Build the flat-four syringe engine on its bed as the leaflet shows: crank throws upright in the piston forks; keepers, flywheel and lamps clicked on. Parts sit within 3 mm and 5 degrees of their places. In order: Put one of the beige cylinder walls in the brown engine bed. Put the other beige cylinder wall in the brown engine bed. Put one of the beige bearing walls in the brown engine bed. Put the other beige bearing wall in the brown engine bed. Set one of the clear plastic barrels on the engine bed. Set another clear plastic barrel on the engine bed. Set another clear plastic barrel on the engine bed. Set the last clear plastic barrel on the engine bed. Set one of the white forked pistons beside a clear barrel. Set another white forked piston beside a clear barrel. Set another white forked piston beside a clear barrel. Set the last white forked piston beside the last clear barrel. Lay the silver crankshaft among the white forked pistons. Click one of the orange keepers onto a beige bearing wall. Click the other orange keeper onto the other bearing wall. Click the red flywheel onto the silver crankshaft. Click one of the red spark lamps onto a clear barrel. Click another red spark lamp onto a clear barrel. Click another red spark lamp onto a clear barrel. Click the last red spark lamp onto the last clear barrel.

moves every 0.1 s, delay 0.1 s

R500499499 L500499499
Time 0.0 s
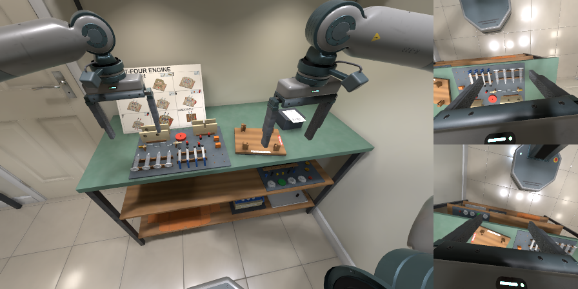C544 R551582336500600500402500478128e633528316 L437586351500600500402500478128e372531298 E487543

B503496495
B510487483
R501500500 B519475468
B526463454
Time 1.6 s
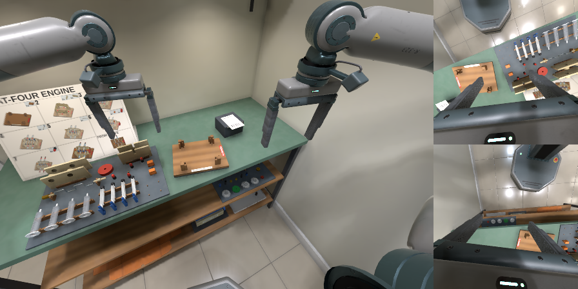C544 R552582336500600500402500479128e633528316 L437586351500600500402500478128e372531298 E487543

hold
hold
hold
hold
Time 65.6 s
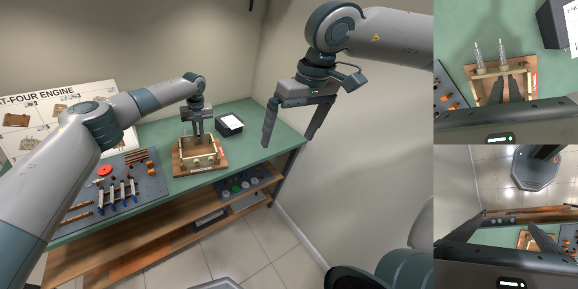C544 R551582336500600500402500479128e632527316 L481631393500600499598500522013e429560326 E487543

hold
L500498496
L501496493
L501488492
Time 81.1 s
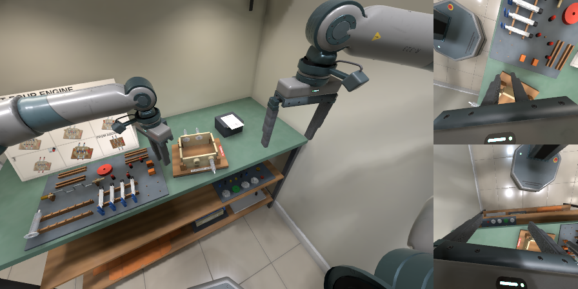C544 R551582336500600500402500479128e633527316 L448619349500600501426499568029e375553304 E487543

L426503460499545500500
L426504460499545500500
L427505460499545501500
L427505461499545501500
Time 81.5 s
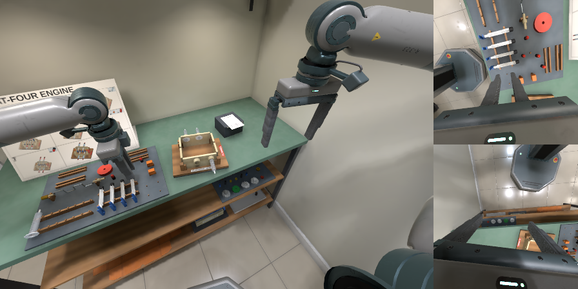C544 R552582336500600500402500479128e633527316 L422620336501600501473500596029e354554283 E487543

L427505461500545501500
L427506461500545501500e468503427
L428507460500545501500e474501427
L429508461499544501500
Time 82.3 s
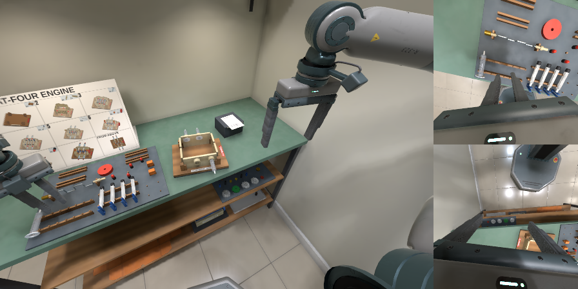C544 R552582337500600500402500479128e633528316 L372626310501600500572499570029e334557233 E487543

L465512481500522501500
L477512486500515501500
L488508492500508501500
hold
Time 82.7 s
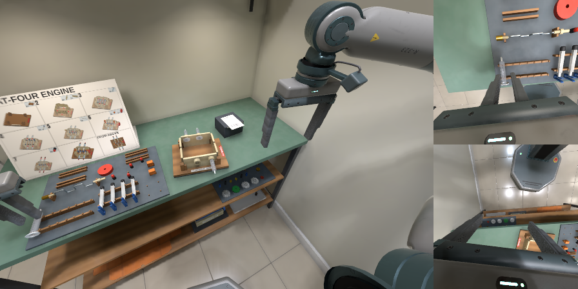C544 R552582337500600500402500479128e633528317 L358630303501600500588499547029e333558221 E487543

hold
hold
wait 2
L502499500
hold
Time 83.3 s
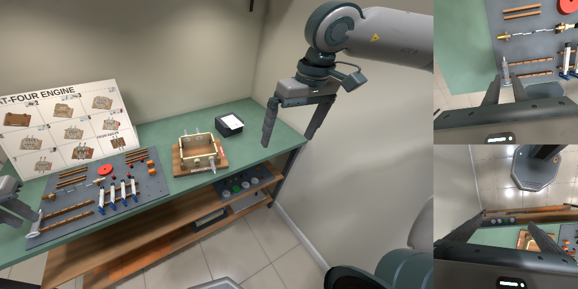C544 R552582337500600500402500479128e633527316 L356632302500600500591500543029e333558220 E487543

L502499500
hold
hold
hold
L501507499
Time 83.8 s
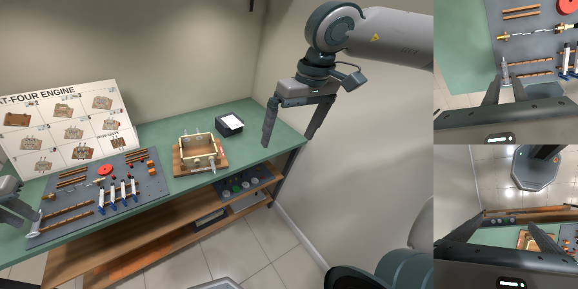C544 R552582337500600500402500479128e633527316 L356632302500600500590500543029e333558220 E487543

L501516499
L501520499
L501518499
L501512499
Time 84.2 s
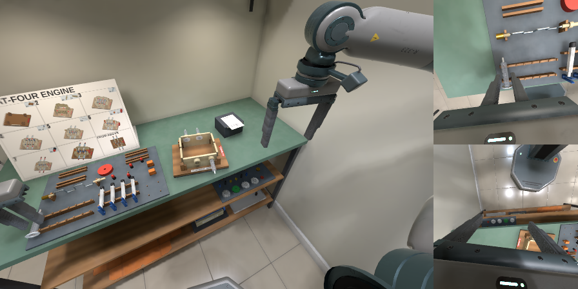C544 R552582337500600500402500479128e633527316 L356637302500600500590500543029e333559221 E487543

L501507500
hold
hold
L500499499
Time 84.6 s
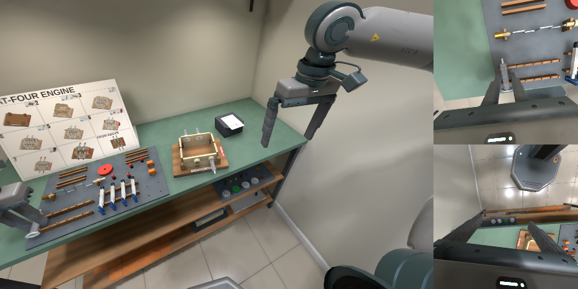C544 R552582337500600500402500479128e633527316 L357640302500600500590500543029e333560221 E487543

L500499499500501500471
hold
hold
L501499499
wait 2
L502491500500499500500
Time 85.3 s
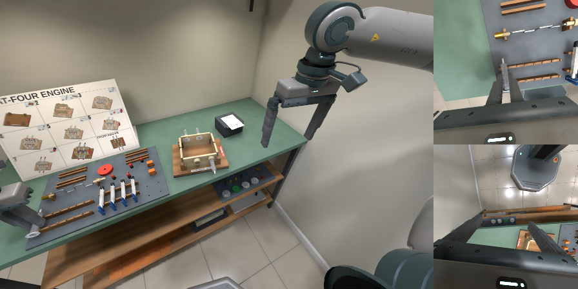C544 R552582337500600500402500479128e633527316 L356640302500600500591500542016e333560221 E487543

L505483502500497500500
L515478509500489500500
L528478517500481500500e500494527
L544480528500470500500
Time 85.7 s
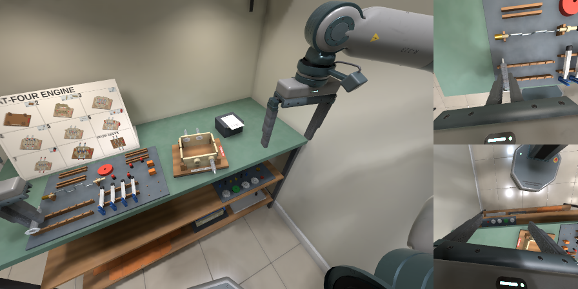C544 R552582337500600500402500479128e633527317 L359635304500600500587500549016e333559222 E487543

L556481536500462500500
L563483540500457500500
L565484542500455500500
L566485542500454500500
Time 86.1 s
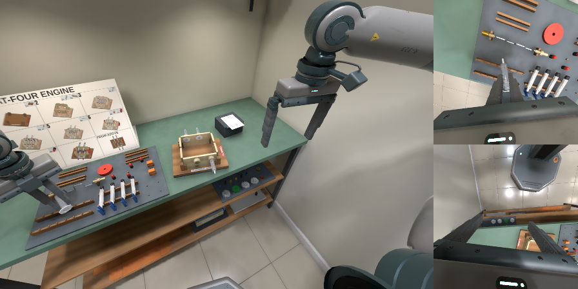C544 R551582337500600500402500479128e633527316 L378629316500600500557500582016e335558240 E487543

L566487542500454499500e525495574
L567488542500454499500
L567489542500454500500
L567490542500453500500
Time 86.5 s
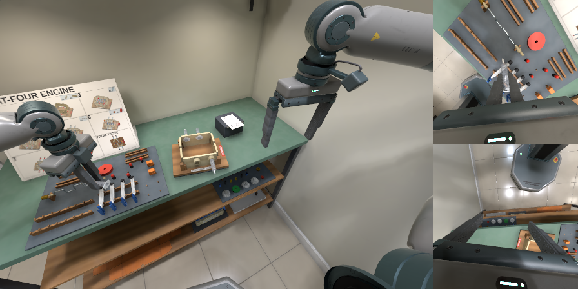C544 R552581336500600500402500479128e633527316 L402624331500600499505501600016e343556265 E487543

L566491542501453500500
L566492542501453500500e547497562
L566493542501453500500e552495559
L567493542501453500500e556494556
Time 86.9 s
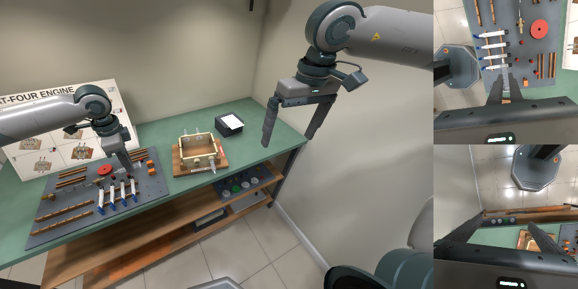C544 R552582336500600500402500478128e633528316 L425622346500600499450501586016e358556288 E487543

L566495543501453500500e559497552
L566495543501454500500e561497547
L565496542501454500500
L563497540501455500500
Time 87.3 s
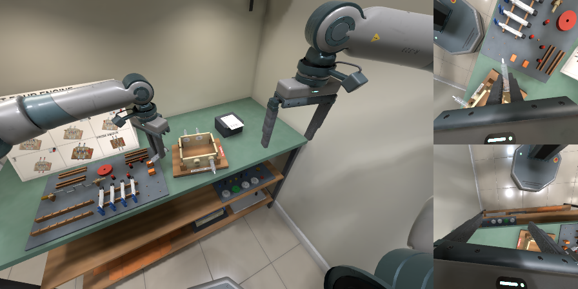C544 R551582336500600500402500479128e632528316 L449620361500600499411500546016e379554307 E487543

L560499538502457500500
L552501534502463500500
L543504528502469500500
L530507521501477499500
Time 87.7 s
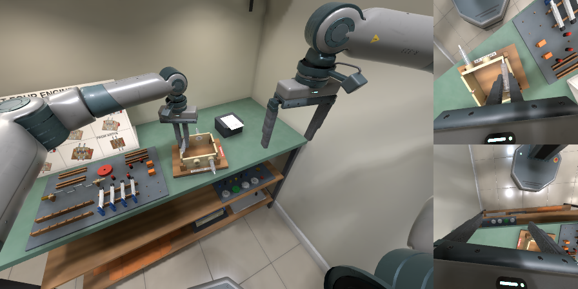C544 R551582336500600500402500479128e632528316 L469621374499600499400499498016e402554319 E487543

Re498501501 L520509514501484499500e526504508
L510506507
L504502502501496500500
L500499500501499500500
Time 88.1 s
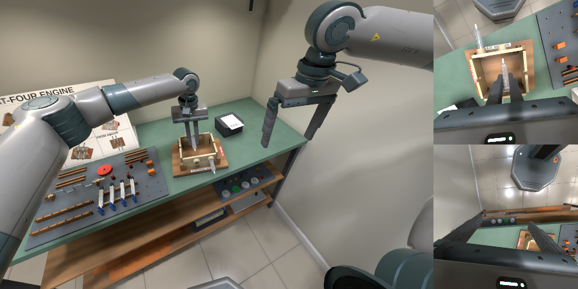C544 R551582336500600500402500479128e632527316 L477623379500600499402500480016e412555323 E487543

hold
hold
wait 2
L497500498
hold
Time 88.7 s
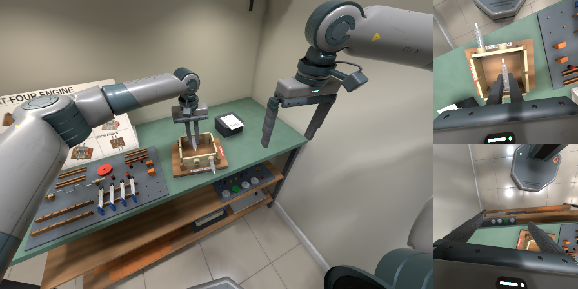C544 R551582336500600500402500479128e632527316 L477623379500600500402500479016e413555323 E487543

hold
hold
hold
L500507498
L499516498
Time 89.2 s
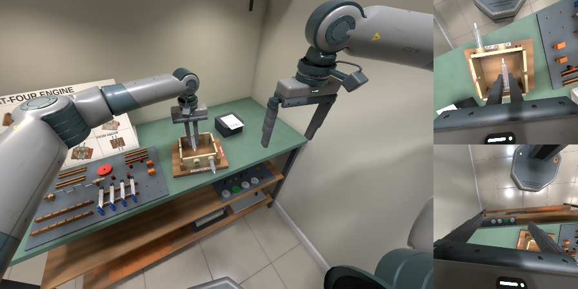C544 R551582336500600500402500479128e632527316 L476623379500600500402500479016e412555323 E487543

L499523497
L500522495
L502515490
L503507484
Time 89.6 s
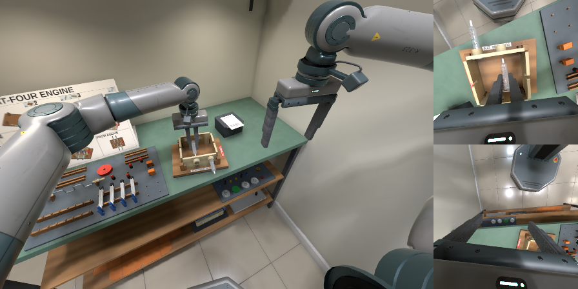C544 R551582336500600500402500479128e632527316 L476631378500600500402500479016e412559322 E487543

L503501483
L502499484
L502499487
L502499487
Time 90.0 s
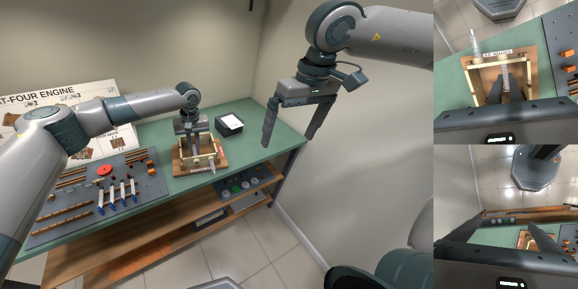C544 R551582336500600500402500479128e632527316 L477632373500600500402500479016e409560322 E487543

L503499483
L504499481
L503499485
hold
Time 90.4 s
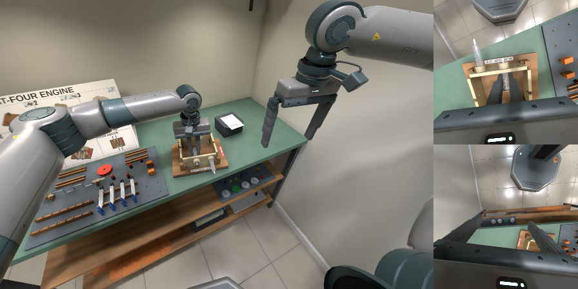C544 R551582336500600500402500479128e632527316 L479632368500600500402500479016e407561321 E487543

L500499497
hold
hold
L499499499500500500510
L499499499500500500507
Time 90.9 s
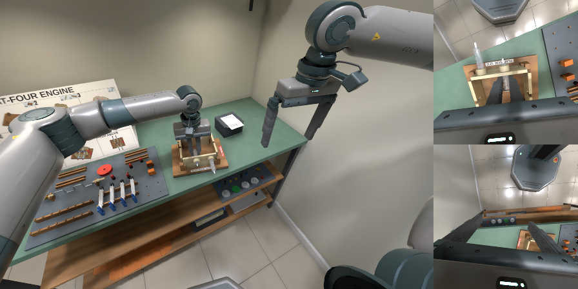C544 R551582336500600500402500479128e632527316 L479632367500600500402500479016e407561321 E487543

hold
hold
L499494500e502493501
L499484502e502488501
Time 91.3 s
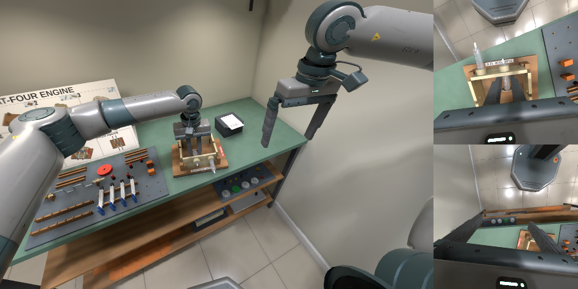C544 R551582336500600500402500479128e632527316 L479632367500600500402500479023e407561321 E487543

L497480511
L494484522
L492492531
L492497532
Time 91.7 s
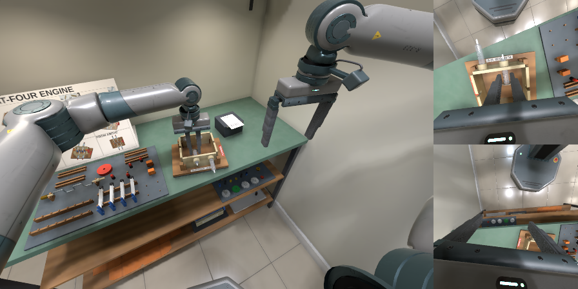C544 R551581336500600500402500479128e632527316 L478626371500600500402500479023e408556322 E487543

L493504524501500500490
L496511513501500500500
L499514499
L502510485
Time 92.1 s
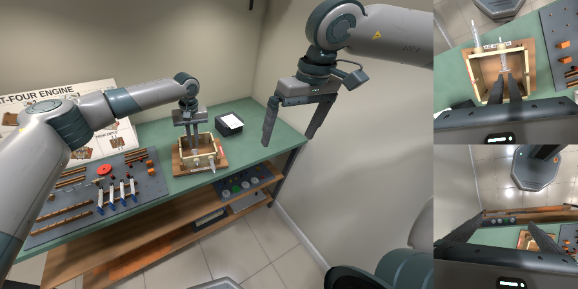C544 R551581336500600500402500479128e632527316 L476627380500600499402500479013e413558323 E487543

L504504474
L506500468e487498496
L507499469e490497497
L505499474e492499497
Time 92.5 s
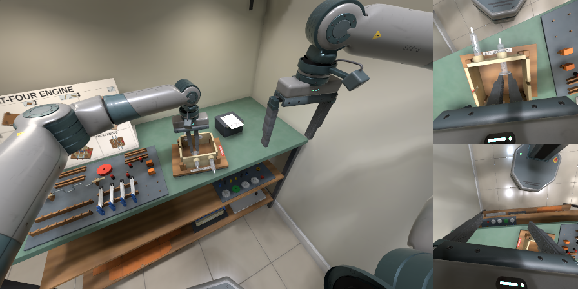C544 R551581336500600500402500479128e632527316 L477630373500600500402500479013e409559322 E487543

Re499502502 L503500482
hold
hold
hold
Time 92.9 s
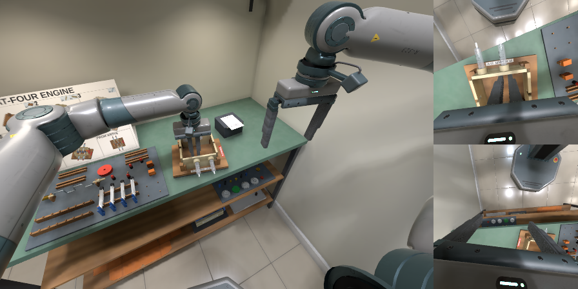C544 R551582336500600500402500478128e632527316 L479631367500600500402500479013e407560321 E487543

L500498498
hold
hold
L499499501
L498497504
